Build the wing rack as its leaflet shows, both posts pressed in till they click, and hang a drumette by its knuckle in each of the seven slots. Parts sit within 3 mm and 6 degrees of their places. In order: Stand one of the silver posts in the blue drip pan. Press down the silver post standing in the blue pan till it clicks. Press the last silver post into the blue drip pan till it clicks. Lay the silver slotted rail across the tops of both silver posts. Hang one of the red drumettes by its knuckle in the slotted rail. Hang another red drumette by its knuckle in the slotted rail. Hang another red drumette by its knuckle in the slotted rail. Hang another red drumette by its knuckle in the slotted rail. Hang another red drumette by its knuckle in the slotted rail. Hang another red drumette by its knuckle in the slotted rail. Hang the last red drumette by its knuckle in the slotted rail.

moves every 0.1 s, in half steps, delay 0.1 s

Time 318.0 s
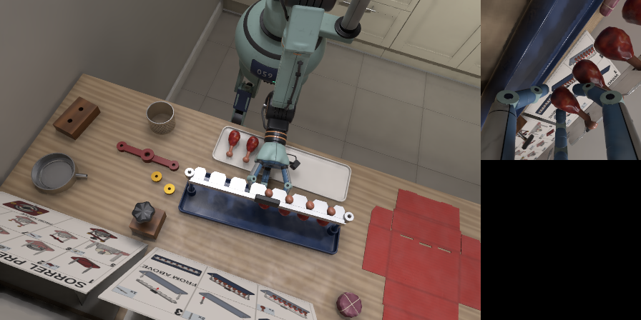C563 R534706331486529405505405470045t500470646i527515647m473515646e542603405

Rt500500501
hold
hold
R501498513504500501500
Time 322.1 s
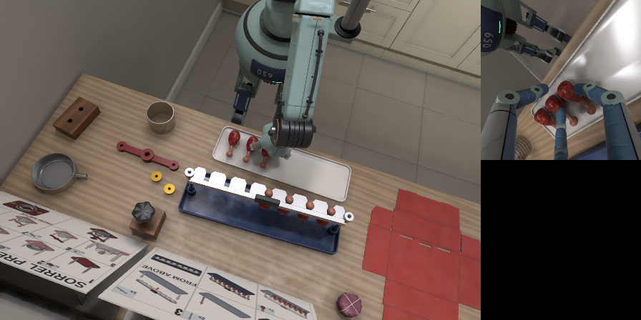C563 R539713376496592540480538410046t500470647i527516646m473516647e544594412

R500528500
R500518500
hold
hold
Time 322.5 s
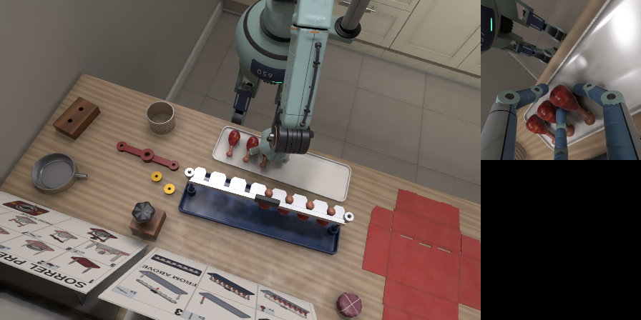C563 R539718376496592540480538410046t500470647i527516646m473516647e544596410

Rt500506500i496497500m504497500
Ri492495501
Rt500506500i496498501m504497500
Rt500505500i496498500m505497500
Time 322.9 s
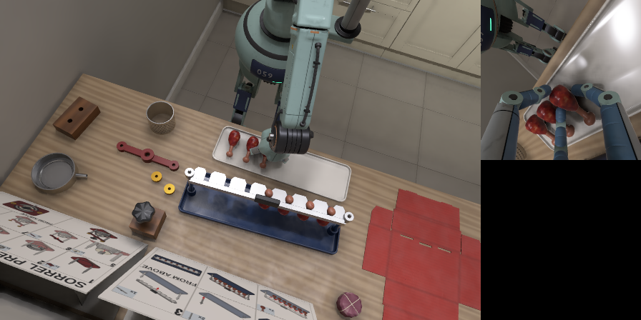C563 R539718376496592540480538410035t500475647i522513647m477513647e544596410

Rt500501499m502499499
R500502500t500513494i483490491m516491492
Rt500524488i470483481m528484482
Rt500528485i466480476m533481478
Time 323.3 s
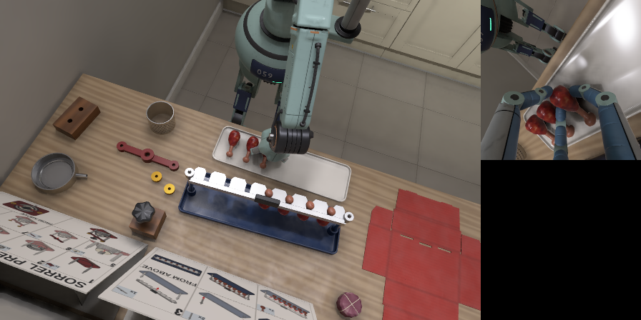C563 R539718376496592540480538410029t500478646i520511646m479512646e544596410

Rt500529483i465480473m534480475
Rt500523488i471483481m528484482
Rt500518491i476486486m523487487
R500498500
R500486500497500501500
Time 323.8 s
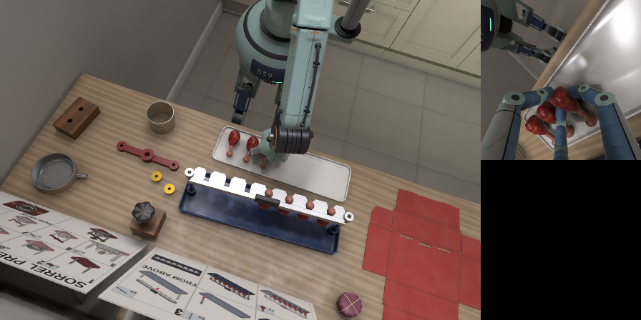C563 R539718376496592540480538410028t500479646i519511646m480512645e544596410

R499474502492500502500
R498462499483498501500
R498458496476498501500
R493468488471498500500
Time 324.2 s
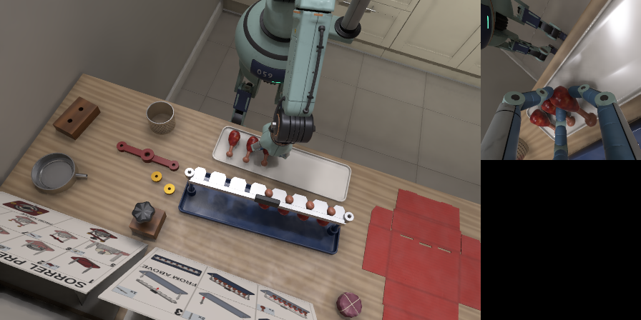C563 R538711376495596529480527406028t500479646i519511646m480512645e544588418

R490484482467498500500
R490494479465496499500
R488494478463496498500t500519491i474486484m524486486
R487496480463496498500t500522489i471484481m527484483
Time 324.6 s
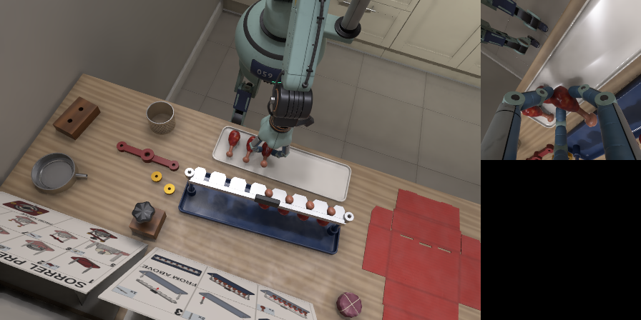C563 R536708371495600503483502402028t500479646i519511646m480512645e543581426

R485496479462496499500t500525487i468482478m530482480
R488496478463496502500t500526485i467481476m532482478
R488496478463494502500t500525486i468482477
R488496478463494502500m531482479
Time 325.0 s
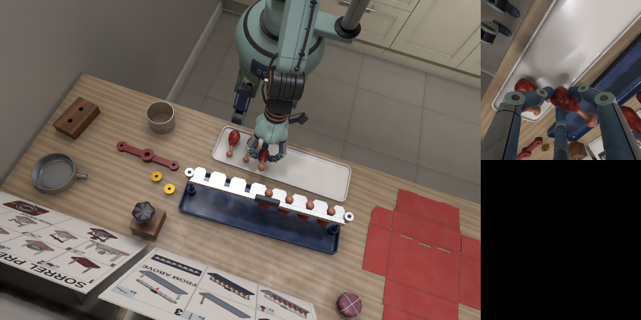C563 R534708366495598478486478403028t500479645i519511646m480512645e543578431

R487498480463496505500
R487498480462496506500
R488498478462496506500t500522488i471483480m529484482
R488498478463496505500t500525486i468482477m532482479
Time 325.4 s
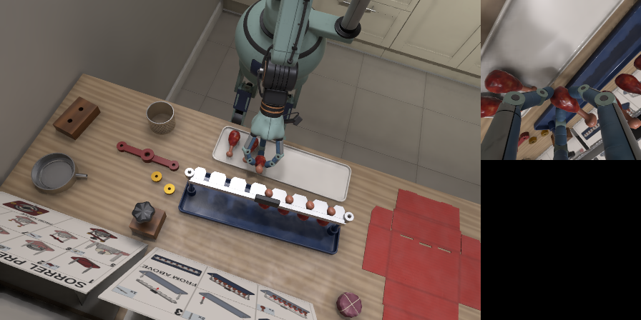C563 R531707359493586449491449415028t500479645i519511646m480512645e541577433

R490500479462496506500
R488500478462498506500
R486498477464498508500
R488500478463498509500t500522488i471483480m529484482
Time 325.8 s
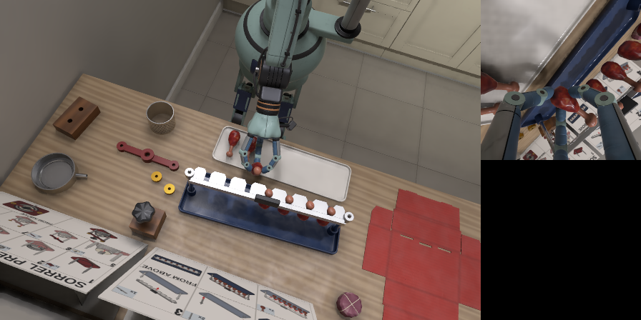C563 R528706354491569428496427432028t500479645i519511646m480512645e539581427

R489500476463500509500t500525486i468482477m531482479
R489500476463502509500
R489500476463502509500
R489500476464502508500
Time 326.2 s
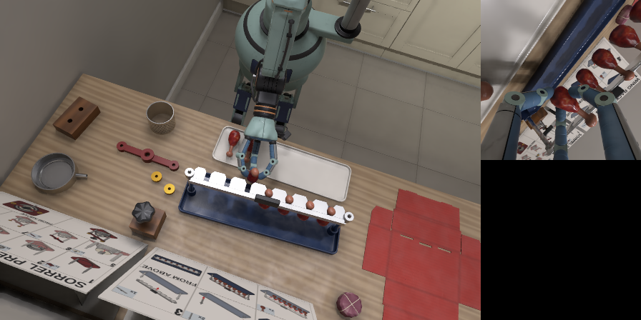C563 R526705348487545412501411454028t500479645i519511646m480512645e536591416

R489500476465500506500
R489500481471498505500
R492500487479498503500
R497500493487500501500t500523488i470483479m529484481
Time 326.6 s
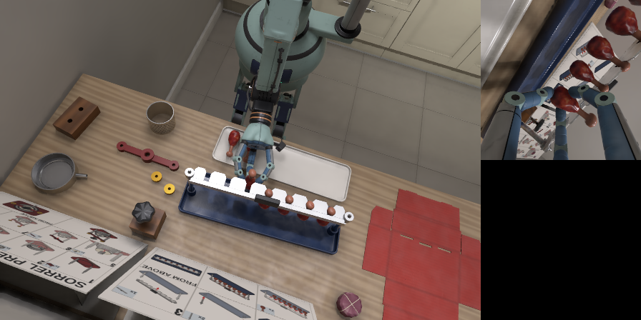C563 R523705344486526404504404473028t500479645i519511646m480512645e532602407

Rt500517492i476486486m523488488
hold
hold
Rm523487487
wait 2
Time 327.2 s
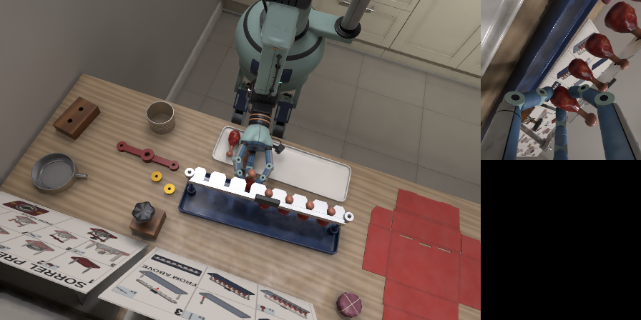C563 R523705343486524404504403475029t500479646i519511646m480512646e532603406

R498502492504500498500i477487486m523488488
R496502483508500495500
R494502477508500495500
R494502472
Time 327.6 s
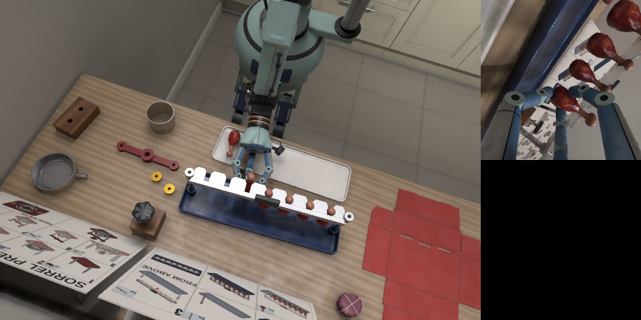C563 R523705340486528405502404472029t500479646i519511646m480512646e532601408

R494502472
R495504475
R495506485
R499506494t500513495i482490491m517491492
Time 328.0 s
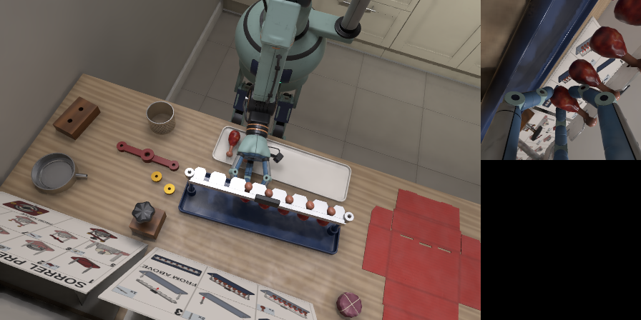C563 R522706335487528405502404471029t500479646i519511646m480512646e532603407

Rt500504499i494496498m506497498
Rt500499500i501500500m499500500
Rt500497500i502501500m498501500
Rt500495500i504502500m496502500
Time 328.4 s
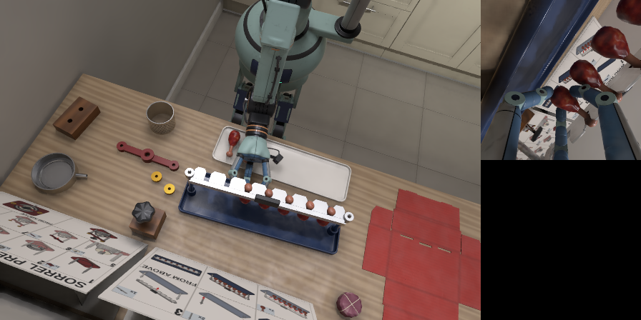C563 R522706335486528405502404471033t500477646i521513647m477514646e532603407

R500502500t500493500i505503499m495502500
Rm495502500
Ri503501500m498501500
hold
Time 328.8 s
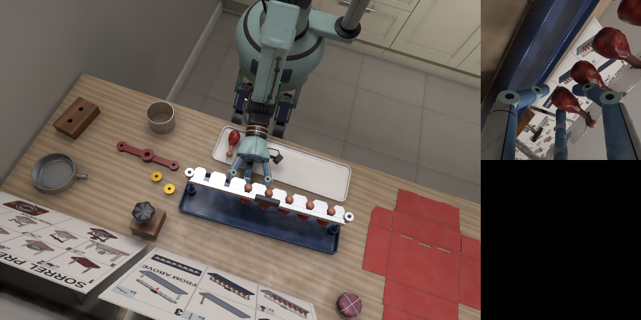C563 R522707335486528405502404471045t500470646i526515646m473516646e532603407

Rm501499500
hold
hold
R501500513503500499500
R504498527507500500500
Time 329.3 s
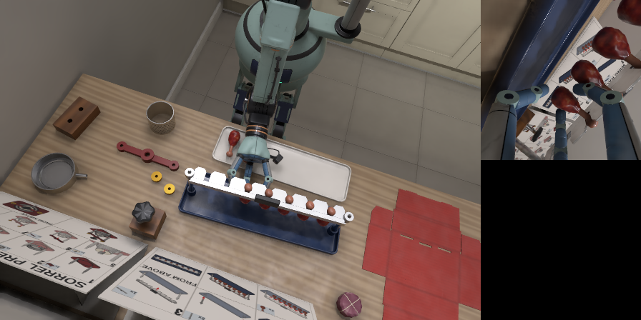C563 R522707335487529405502404471044t500470646i526515646m473515646e532602407

R505496539514502497500
R507498545519502496500
R505498539528502494500
R505498529533502493500
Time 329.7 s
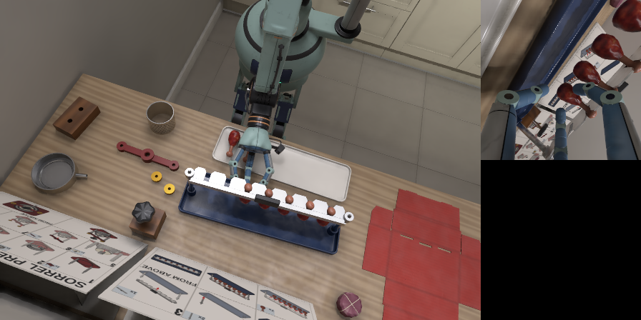C563 R523706344486540409500409460044t500470646i527515646m474515646e534594414

R504496527534502491500
R504498527537502491500
R504498527537502491500
R504498527536502492500
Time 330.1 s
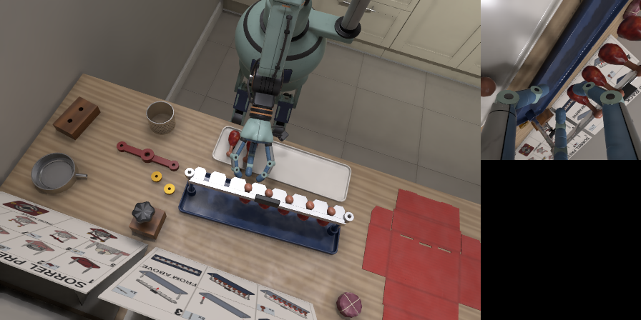C563 R524707350488560421494420440044t500470646i527515646m474515646e536586422

R502498525536504492500
R504498524536506492500
R505498525538506494500
R504500527538504494500
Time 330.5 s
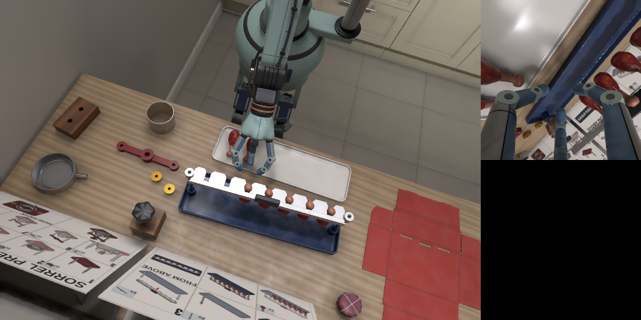C563 R524707357490581443487442420044t500470646i527515646m474515646e539578431

R502500525538506494500
R502500525536506492500
R504500524538506494500
R505502525537506495500
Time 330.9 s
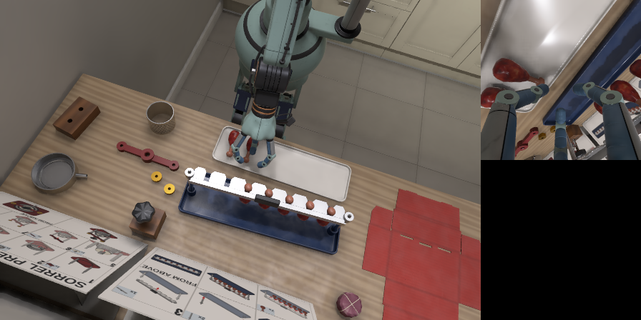C563 R525707363492593464482463409044t500470646i527515646m474515646e540577433

R504502524537506495500
R504502524537506495500
R504502524535504497500
R502502525537504498500
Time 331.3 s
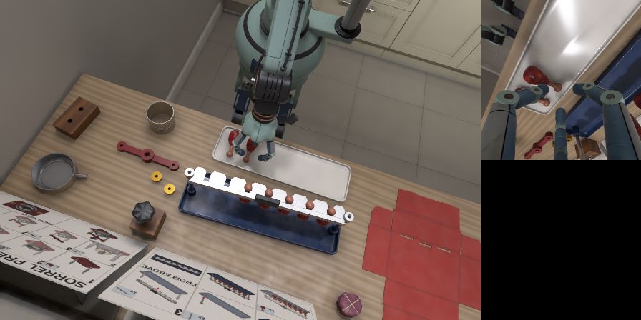C563 R526707370495600494476493403044t500470646i527515646m474515646e540580428

R504500527537506498500
R505502525537506498500
R504502524537504498500
R502502523534504496500
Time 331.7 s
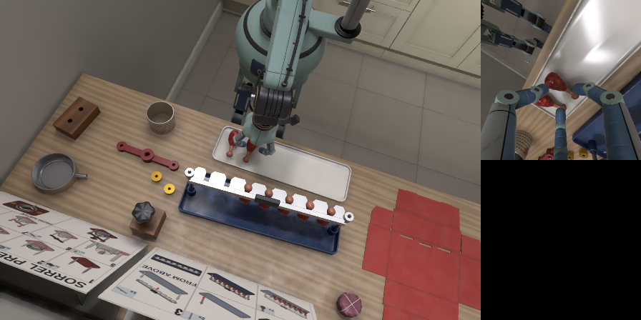C563 R527707376497597522473520406044t500470646i527515646m474515646e539586421

R502502518528504497500
R501502513520504499500
R502502508510502499500
hold
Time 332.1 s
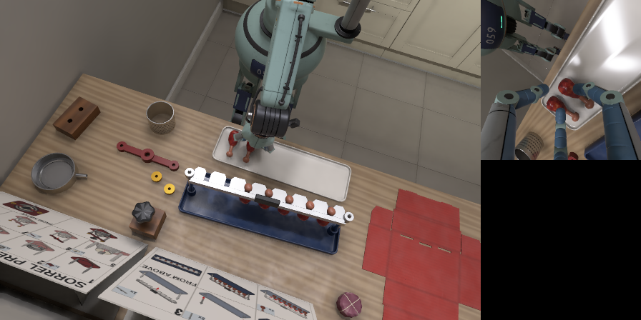C563 R527708380499592540471538412044t500470646i527515646m474515646e538590417

hold
hold
hold
R498516499501498498500
R496532499501496498500
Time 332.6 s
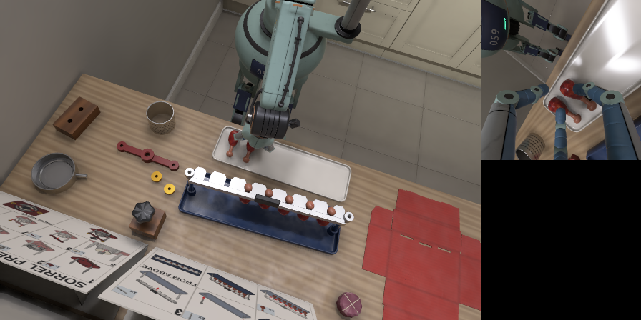C563 R528708380499592540471538412044t500470646i527515646m474515646e538591416

R496540499500496500500
R498538499
R500532500
R500520500
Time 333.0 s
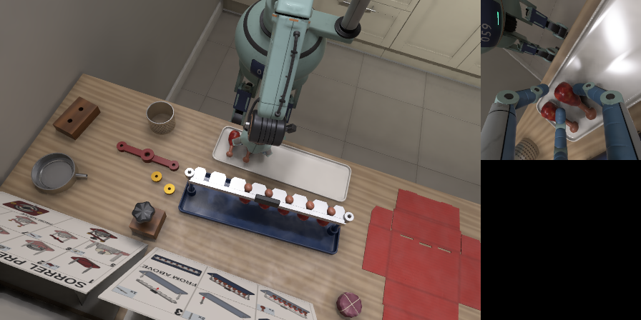C563 R527716380499591540473539412044t500470646i527515646m474515646e537595412

hold
R500502500
Rt500504500i496498500m504498500
hold
